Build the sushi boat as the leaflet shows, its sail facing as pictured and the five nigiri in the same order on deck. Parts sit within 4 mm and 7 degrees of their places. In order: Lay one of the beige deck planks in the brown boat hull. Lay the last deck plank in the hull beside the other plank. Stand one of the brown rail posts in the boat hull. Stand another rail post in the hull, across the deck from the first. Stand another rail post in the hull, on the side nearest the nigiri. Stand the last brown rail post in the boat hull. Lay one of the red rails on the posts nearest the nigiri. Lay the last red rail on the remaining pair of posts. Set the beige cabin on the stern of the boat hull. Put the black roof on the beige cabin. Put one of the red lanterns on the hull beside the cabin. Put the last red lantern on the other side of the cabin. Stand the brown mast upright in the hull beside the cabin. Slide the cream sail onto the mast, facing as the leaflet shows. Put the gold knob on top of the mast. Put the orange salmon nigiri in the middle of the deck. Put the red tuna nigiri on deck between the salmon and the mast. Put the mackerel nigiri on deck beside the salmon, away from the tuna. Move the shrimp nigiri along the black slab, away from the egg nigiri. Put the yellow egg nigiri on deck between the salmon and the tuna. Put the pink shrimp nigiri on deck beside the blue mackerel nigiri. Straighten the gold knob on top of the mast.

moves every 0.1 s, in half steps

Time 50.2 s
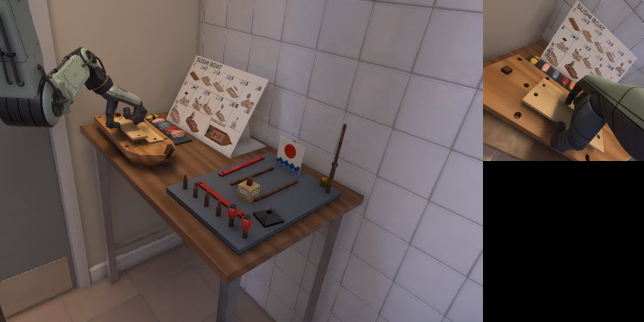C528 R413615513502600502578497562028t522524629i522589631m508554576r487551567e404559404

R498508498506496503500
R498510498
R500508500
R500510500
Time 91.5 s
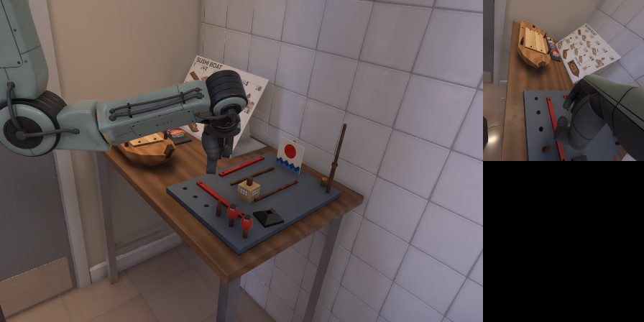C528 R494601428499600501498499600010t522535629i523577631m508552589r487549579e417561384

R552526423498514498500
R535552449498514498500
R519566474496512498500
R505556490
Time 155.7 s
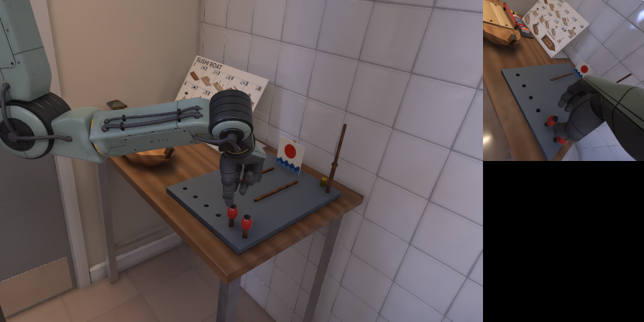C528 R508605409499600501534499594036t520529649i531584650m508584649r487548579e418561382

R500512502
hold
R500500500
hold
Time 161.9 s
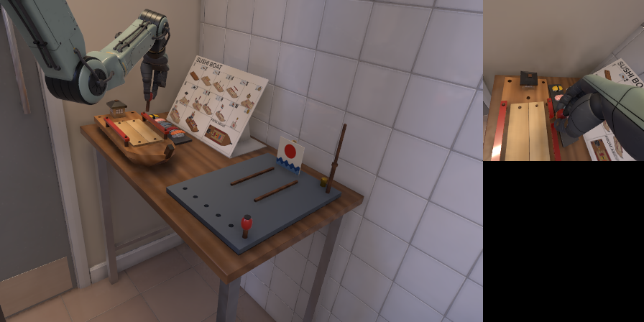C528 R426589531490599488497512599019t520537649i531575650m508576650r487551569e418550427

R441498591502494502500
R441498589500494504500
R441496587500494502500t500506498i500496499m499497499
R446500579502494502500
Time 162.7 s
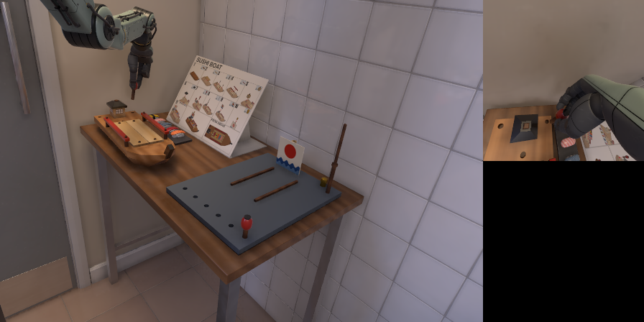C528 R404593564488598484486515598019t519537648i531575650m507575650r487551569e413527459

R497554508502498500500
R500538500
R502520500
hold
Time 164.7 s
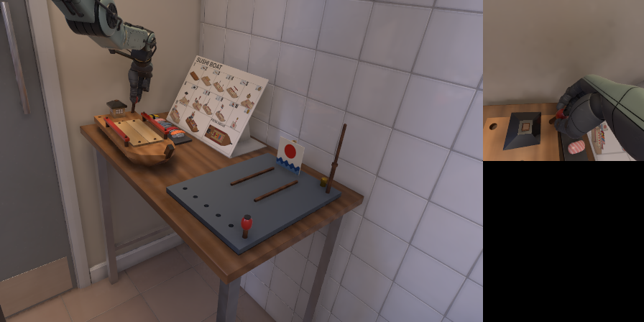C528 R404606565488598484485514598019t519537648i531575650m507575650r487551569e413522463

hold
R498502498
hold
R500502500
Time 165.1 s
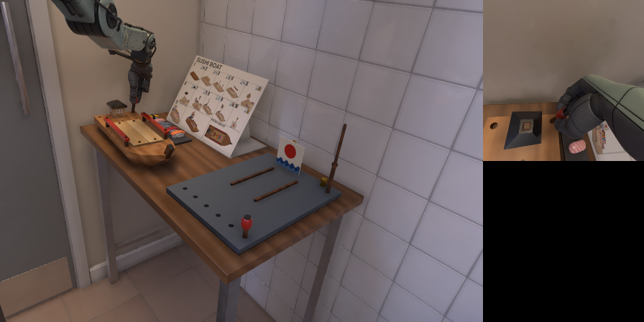C528 R404607565488598484485514598019t519537648i531575650m507575650r487551569e413522463

hold
Rt502505499i499496499
hold
hold
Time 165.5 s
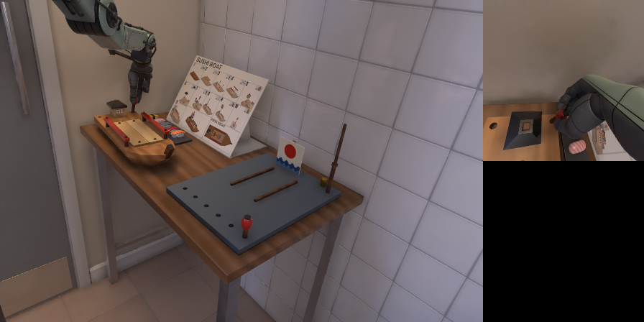C528 R404607565488598484485514598019t520537648i531575650m507575649r487551569e413522463

R498500496
R497500494
R495502491
R495502491
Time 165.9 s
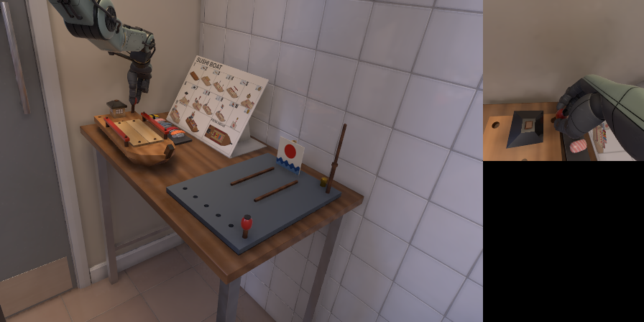C528 R403607564488598485485514598019t520537648i531575650m507575649r487551569e413524461

R495506489
R497508492
R498510496
R498512498t500506499m501498499
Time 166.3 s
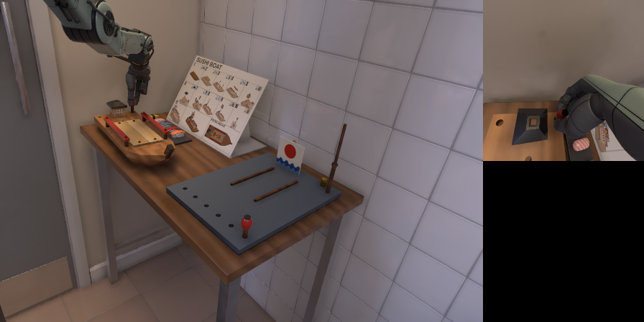C528 R402609563489598484485514598019t520537648i531574650m507575649r487551569e412526460

R500510500
R500508500
Rt500505499m500499499
Rt500504499i499497499r500499501
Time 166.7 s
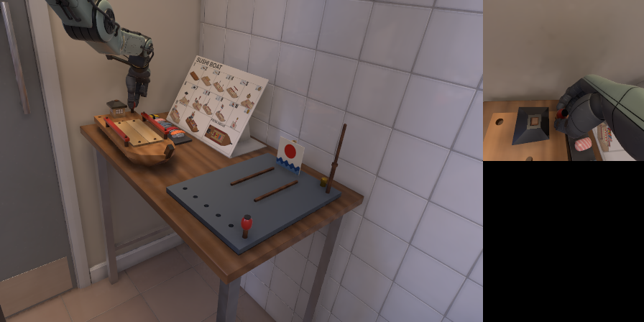C528 R402611562488598484485514598019t520537649i531574650m508575649r487551569e412525461

Rm500499500r500499502
hold
Rt500503500i500498500
Rt500501500i500499500m500499500r500500499
Rt500500499i500501500m500500499
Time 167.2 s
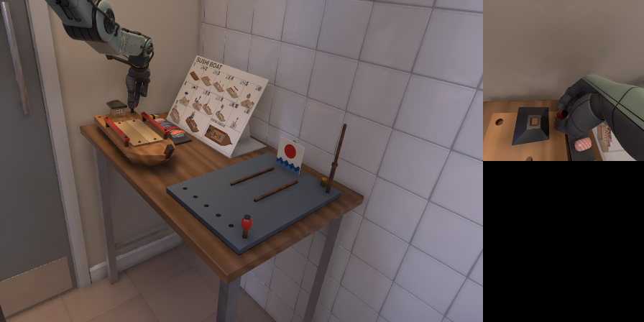C528 R402611563488598484485514598020t519536649i531574650m508576649r487550571e412525461

Rt500499500m500501500
Rt500499500i500501500
Rt500499500i500501500m500502500
Rt500497500i500503500m500503500
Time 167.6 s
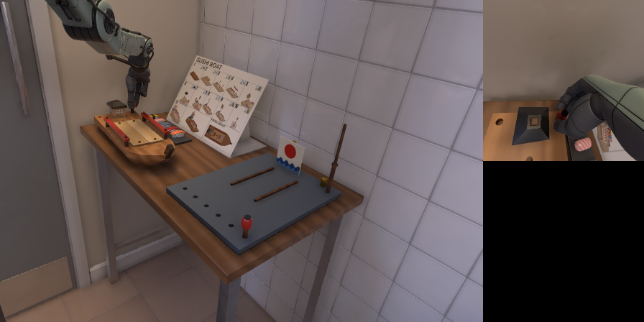C528 R402611562488598484485514598023t519535649i531576650m508577649r487550570e412525461

Rt500496500i500504500m500504500
Ri500504500r500499505
Rr500499507
Rr500499507
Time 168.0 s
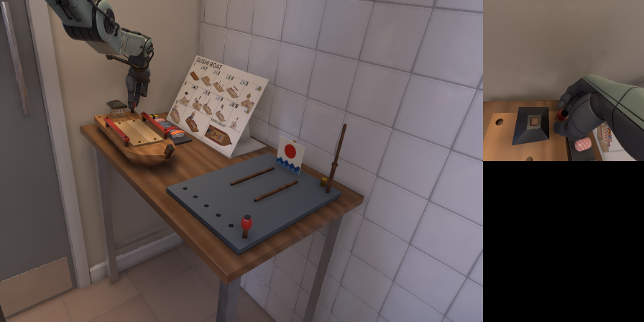C528 R402611562488598484485514598031t519531649i531580650m508581649r487549574e412525461

Rr500499504
R500496500m500500501r500500503
R500482500
R500466500t500499500i500502500m500502500r500500501
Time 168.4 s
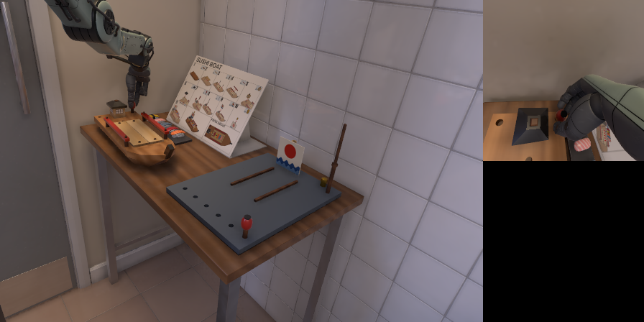C528 R402609563488598484485514598031t519531649i531581650m508581650r487549579e412526460

R500452498t500498500
R502446496500502500500i500502500m500502500
R509446485500504500500
R519448472500504500500
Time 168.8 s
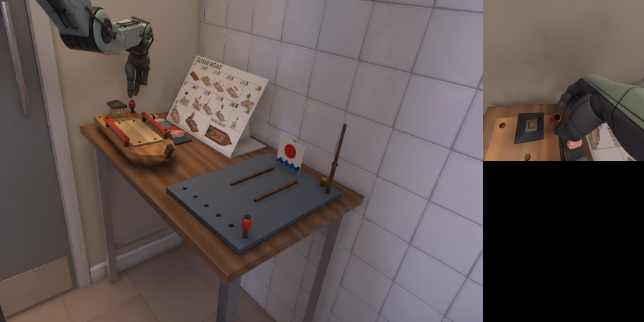C528 R403597561489598485487513598035t519529649i531583650m508583650r487548580e412531455

R530458459500506498500
R544478440502506498500
R553494425500506500500
R560502415500506500500
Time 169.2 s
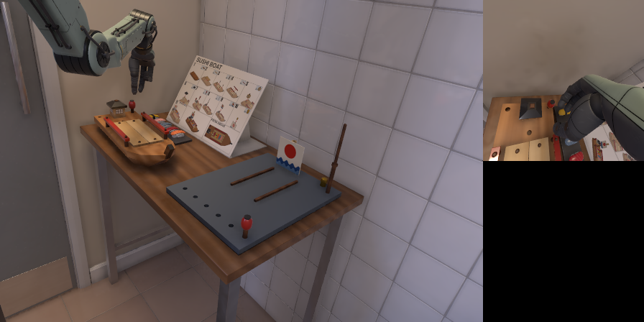C528 R412591549489599488492511599035t519529649i531583650m508583650r487548580e415542442

R563502414500506498500
R561504411500506498500
R563502414500506498500
R563504414500506498500
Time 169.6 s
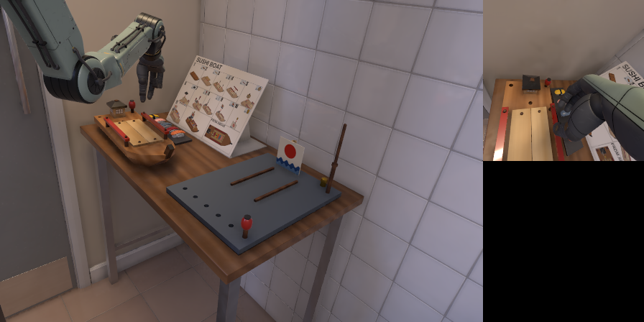C528 R425591529490599490497509600035t519529649i531583650m508583650r487548580e417552424

R563504412498506498500
R563504412498506498500
R563502414500506498500
R563502414500506498500
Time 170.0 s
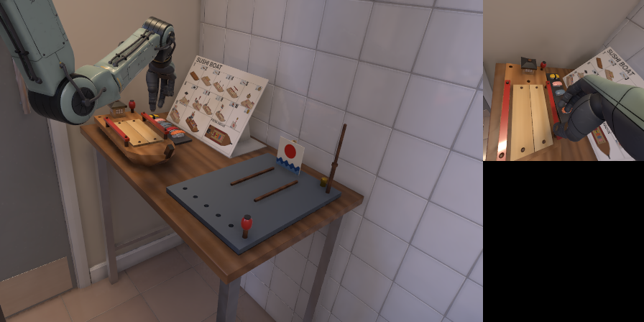C528 R439592510491599492502508600035t519529649i531583650m508583650r487548580e418558408

R563504412500506498500
R563504412500506498500
R563504412498506498500
R565502414498506498500
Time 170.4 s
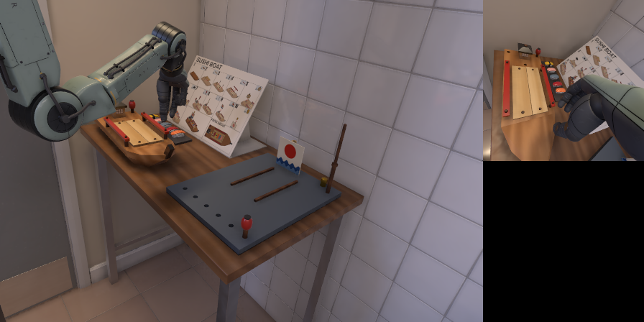C528 R453592490492599494507507600035t519529649i531583650m508583650r487548580e416560395

R565502414500506498500
R563504412500506498500
R563504412500506496500
R563502414500506496500
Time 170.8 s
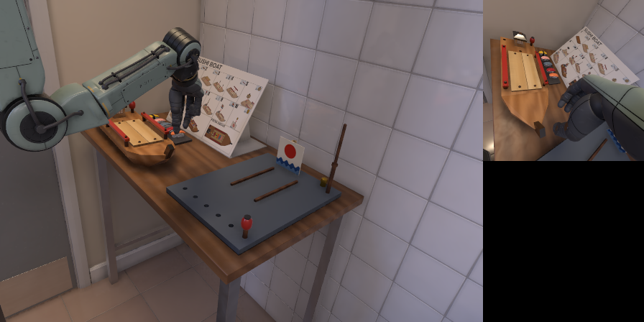C528 R466592471493600496512505599035t519529649i531583650m508583650r487548580e412561387

R563502414498508498500
R565504414498508498500
R565504412500506498500
R563502412500506498500
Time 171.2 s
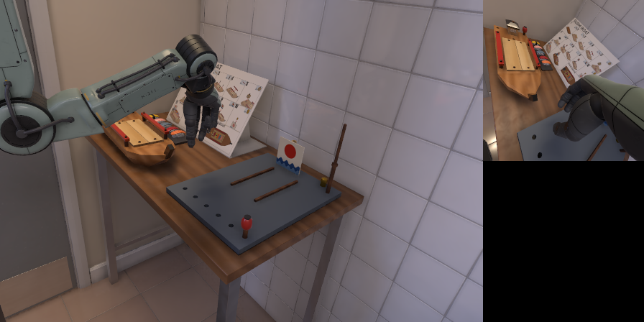C528 R480592452494600497517504598035t519529649i531583650m508583650r487548580e411561385

R563502414498506498500
R565502414498506496500
R565502414500506496500
R565504412500508498500
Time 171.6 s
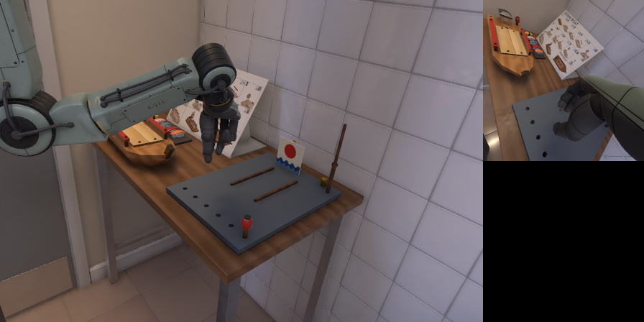C528 R494592432496600499522502598035t519529649i531583650m508583650r487548580e415561384

R565504412498508498500
R565502412498506498500
R565502412500506496500
R563508412500508496500
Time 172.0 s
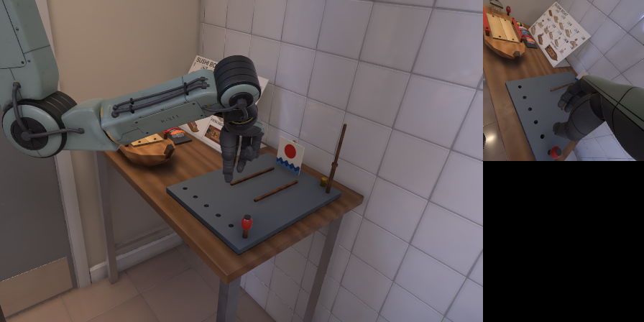C528 R508592413498600500527501596035t519529649i531583650m508583650r487548580e424560382

R558518421498508498500
R539544446498506498500
R521564472498506496500
R507558491
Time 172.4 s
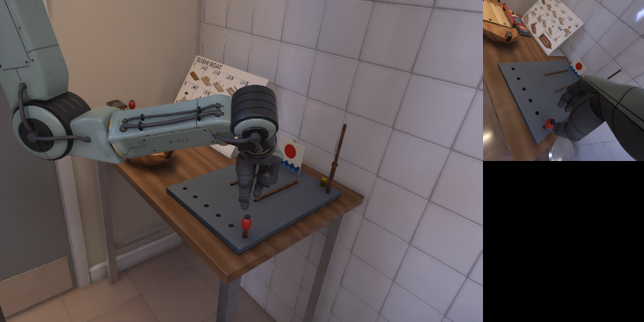C528 R516601400499600500532500595035t519529649i531583650m508583650r487548580e428559380

R502540498
R500520500
R500508500
hold
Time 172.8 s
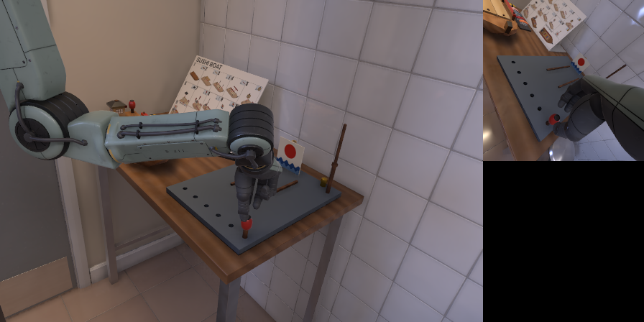C528 R517607400500600500533500594035t519529649i531583650m508583650r487548580e427559380

hold
R500502502
R500512502
R502526500
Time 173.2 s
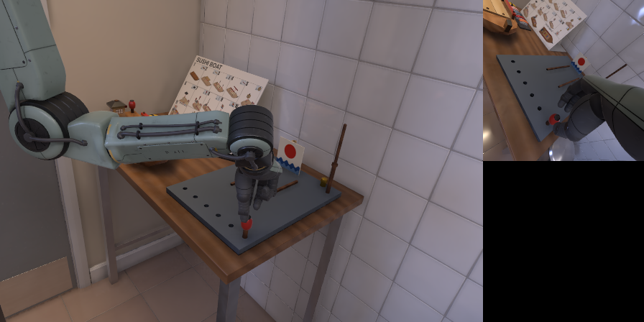C528 R517608400500600500533500594035t519529649i531583650m508583650r487548580e427559380

R502532500
R502530500
R498524500
R498518500
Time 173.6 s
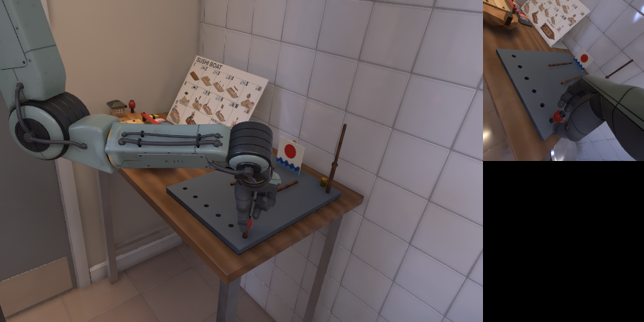C528 R517614400500600500533500594035t519529649i531583650m508583650r487548580e427560380

R500514500
R500510500
hold
hold
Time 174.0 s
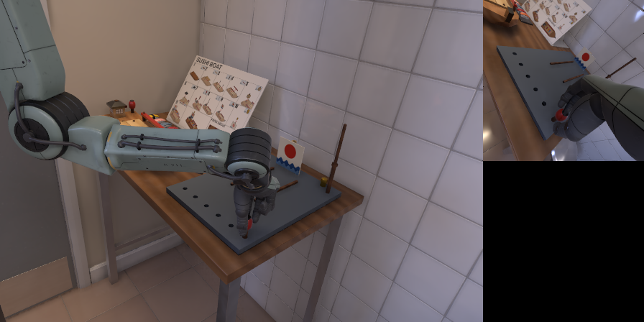C528 R517617400500600500533500594035t519529649i531583650m508583650r487548580e427560380

Rt501503500i500498500m500498500
Rt501506500i500494500m500495500
Rt500506500m500495500
Rt500505500i500494500m500495500
Rt500504500i500494500m500495500
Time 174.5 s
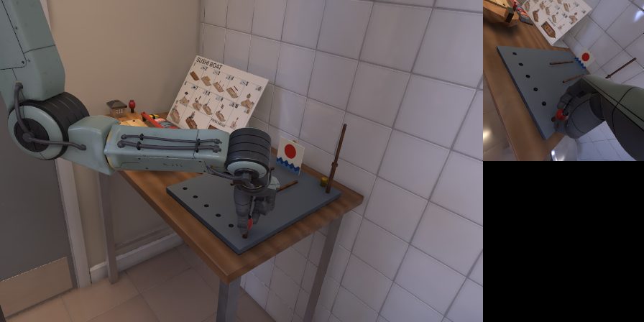C528 R517617400500600500533500594023t519535649i531577650m508578650r487548580e427560380

Rt500505500i500494500m500495500
Rt500500499i499500500m500495500
Rt501504499i499497499m500499499
Rt501508498i499495499m500498499r500500498
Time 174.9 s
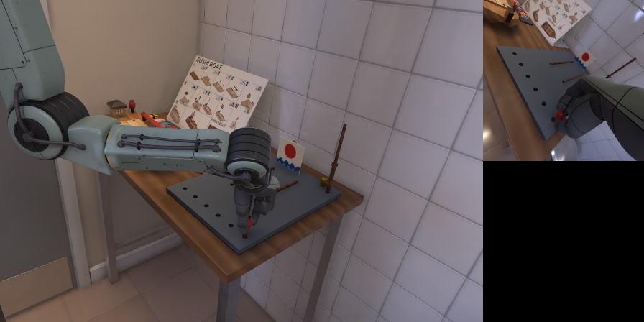C528 R517617400500600500533500594021t519535649i531575651m508574650r487548580e427560380

Rt501507499i500496499m500499499r500500496
hold
Rr500500496
Ri499496499
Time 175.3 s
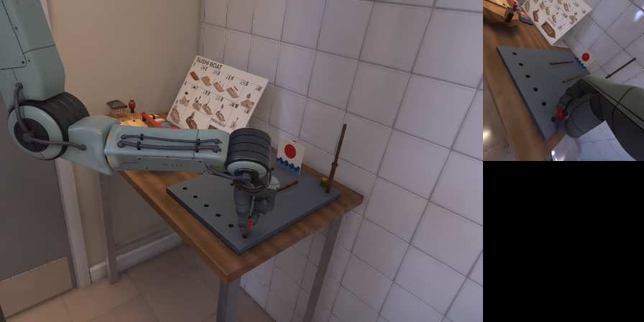C528 R517617400500600500533500594020t519536649i531574651m508574650r487548575e427560380

Rr500501497
hold
R500496500t501506498r500501498
R500482500
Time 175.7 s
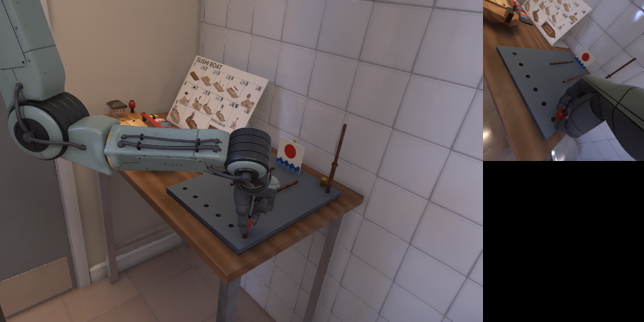C528 R517616400500600500533500594020t519536649i531575651m508574650r487550572e427560380

R500464500
R500446500502498500500t501507499m500498499
R498432502502494498500r500501499
R486422519500492498500i499495499
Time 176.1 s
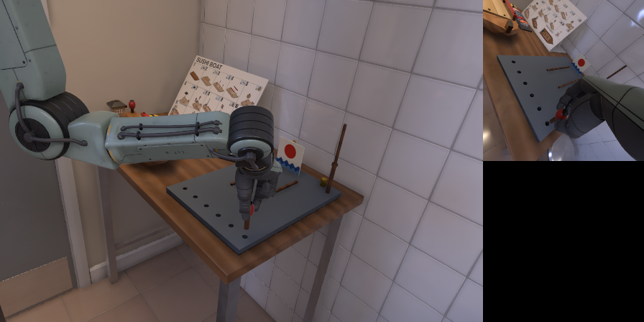C528 R517605400501600501531499595019t519536649i531575651m508574650r487550571e427559380

R472424540500490498500i499495498m500497499
R454450562502488498500t501507498r500500499
R440478579502488500500
R435492586502488500500
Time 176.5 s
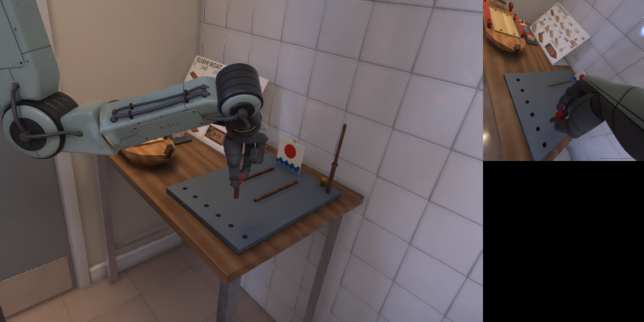C528 R508593413503600501523498597019t519536649i531574650m508574650r487551570e422560382

R435496588502490498500
R435498586504490498500
R435498586504490498500
R437498586504490498500
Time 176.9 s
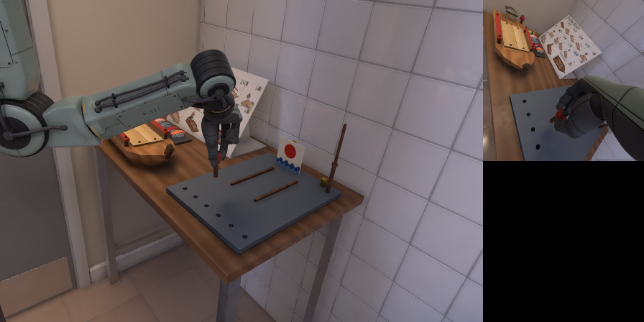C528 R493592432504600502515497599019t519536649i531574650m508574650r487551570e411561383

R437500586504490498500
R435500586504490498500
R433498586504490498500
R432498584504490498500
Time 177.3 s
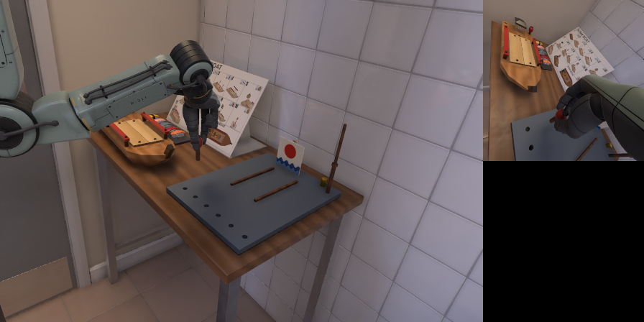C528 R479592452506600504508496600019t519536649i531574650m508574650r487551570e406561382

R432498584504488498500
R430498582504488500500
R428498579504490500500
R428498579504490498500
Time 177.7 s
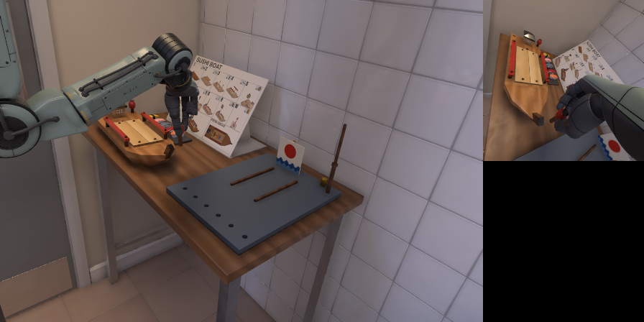C528 R464591470506600506499495600019t519536649i531574650m508574650r487551570e405561381

R424498579504490498500
R422498577504490498500
R422496575504490498500
R421496573504490500500
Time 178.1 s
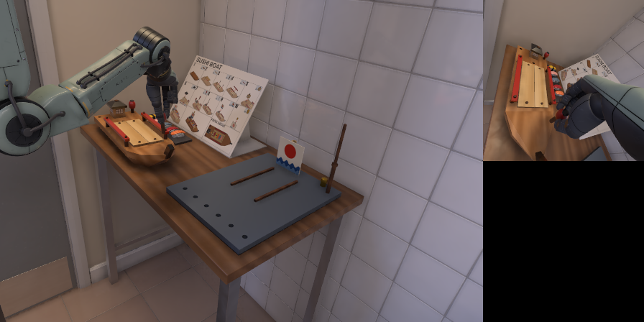C528 R447590487508599508492493599019t519536649i531574650m508574650r487551570e408561383

R419498571504488500500
R417498570504488500500
R415498566504490500500
R415496566504490498500
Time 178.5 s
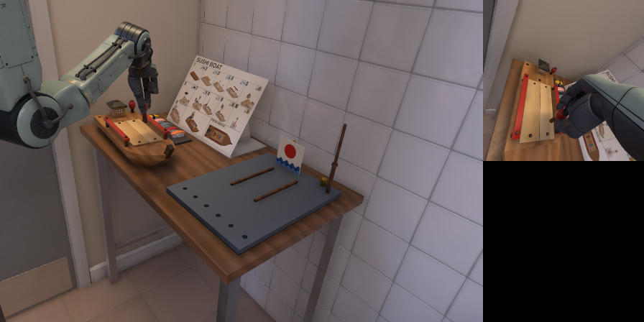C528 R429590502508599510484492598019t519536649i531574650m508574650r487551570e410561390

R413498564504490498500
R412498562504490500500
R410498562504490500500
R410498562504490500500
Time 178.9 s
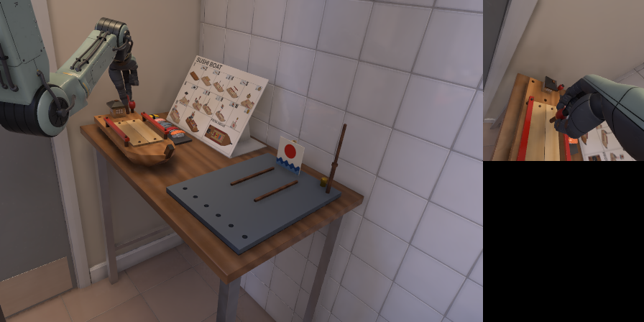C528 R410589516509599512476490597019t519536649i531574650m508574650r487551570e409560400

R410498560504490500500
R412496562504490500500
R412498562504488500500
R412502560504488500500
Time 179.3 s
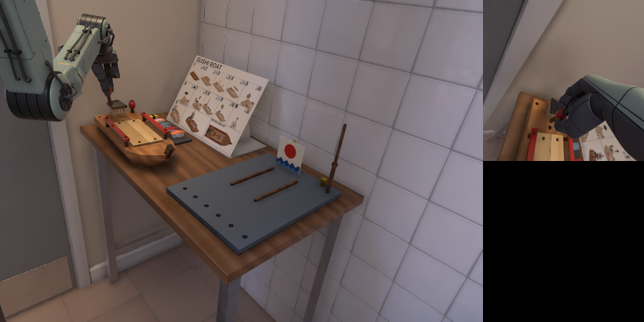C528 R390589530508599515468488594019t519536649i531574650m508574650r487551570e405557412

R416512556504490498500
R440538540504490498500
R468562521504490500500
R489558507
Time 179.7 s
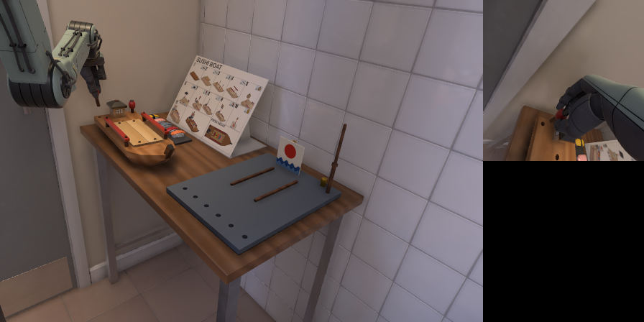C528 R376596539508598517461487591019t519536649i531574650m508574650r487551570e401554419

R500542500
R502524498502498500500
hold
hold
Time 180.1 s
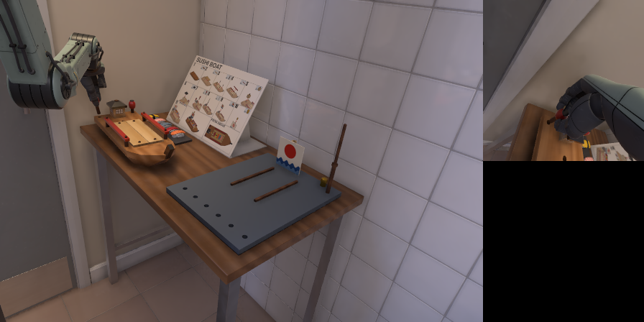C528 R376602539508598518460486591019t519536649i531574650m508574650r487551570e402555419

hold
R502508502
R504514504
R502514504
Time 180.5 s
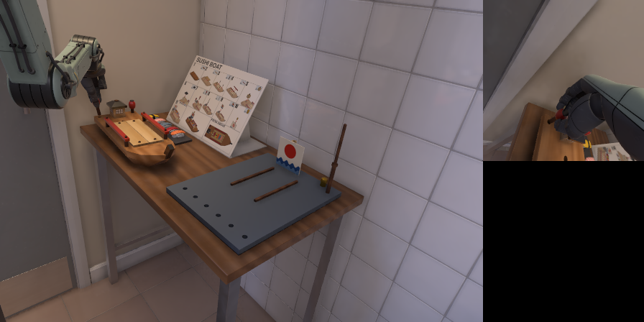C528 R376604540508598518460486591019t519536649i531574650m508574650r487551570e402555419

R500510502
R498508500t502507498
R500504498
R500502496
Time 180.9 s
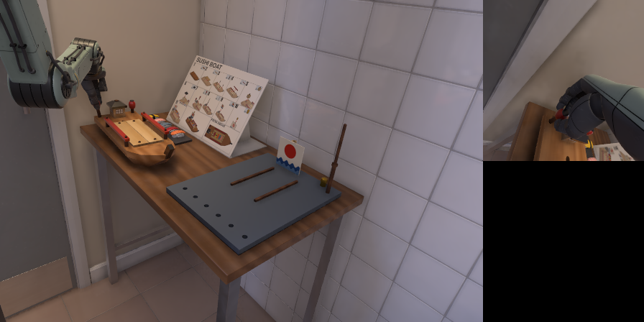C528 R376606540508598518460486591019t519536648i531574650m508574650r487551570e402554419

hold
R498500498
R498500496
R498502498
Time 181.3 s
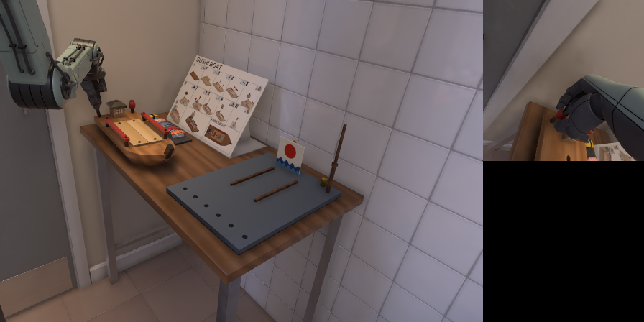C528 R376606539508598518460486591019t519536648i531574650m508574650r487551570e402555418

R500504500
R502504500
R502504500
hold
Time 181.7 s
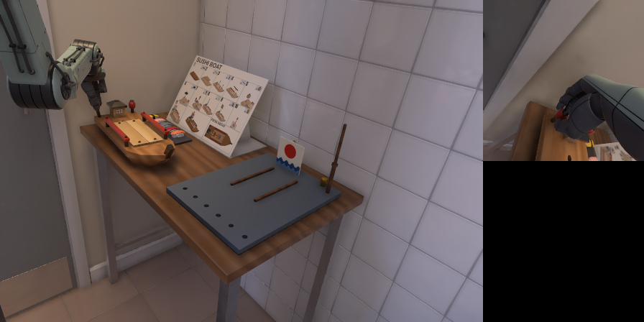C528 R376607540508598518460486591019t519536648i531574650m508574650r487551570e402555419

hold
hold
R502500504
R503500508
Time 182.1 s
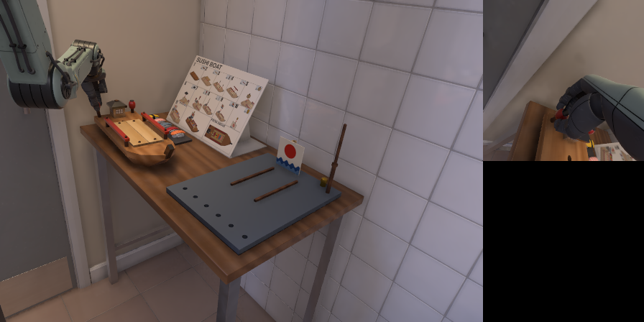C528 R376607540508598518460486591019t520536648i531574650m508574650r487551570e402555419

R503500510
R503502508
R503506506
R501508506
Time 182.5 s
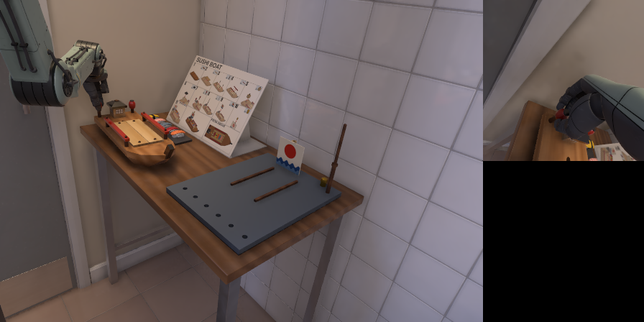C528 R377608542508598518460486591019t520536648i531574650m508574650r487551570e402554421

R502510504
R500512502
R500510500
R500508500
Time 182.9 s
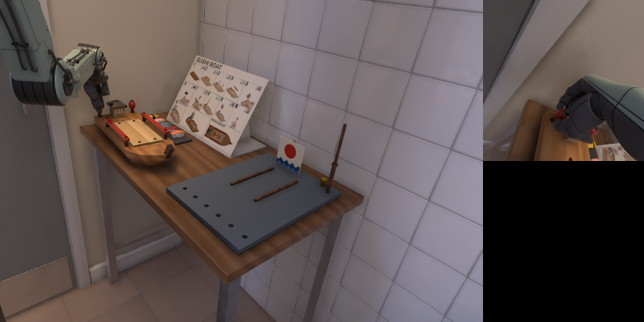C528 R377610542508598518460486591019t520536648i531574650m508574650r487551570e402554421

hold
hold
hold
Rt500503500i500498500m500498499
Rt499500500i500499500m500499500
